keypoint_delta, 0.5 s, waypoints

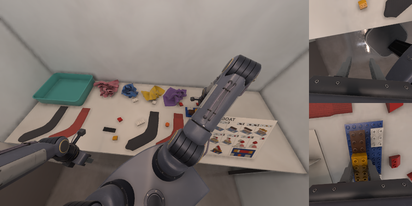R 357 758 455, 4 100 -1, 10 0 99, 31. L -340 610 92, 0 100 0, 94 0 -35, 44. Base. Head -33 55. Camera 811, 0 82 58, 100 0 0

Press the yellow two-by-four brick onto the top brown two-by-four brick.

R502500500496499488498500511 L501500501498499499498499500 B500500500 E500500
